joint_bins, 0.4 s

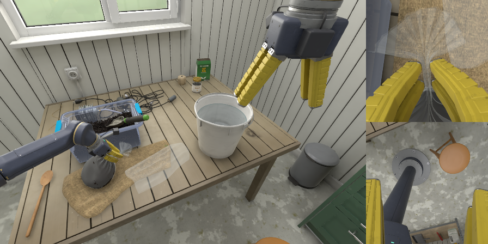R joints 113 33 -77 116 -107 130 -146, 429 -123 554, 0 0 -100, 13 -99 0, 110. L joints 36 60 -49 94 -126 70 -38, 588 415 76, 30 -28 -91, -68 -73 0, 9. Camera 104 14 754, 75 12 -65, 16 -99 0

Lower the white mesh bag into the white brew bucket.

128 128 128 128 128 128 128 255 80 169 169 163 189 65 126 15
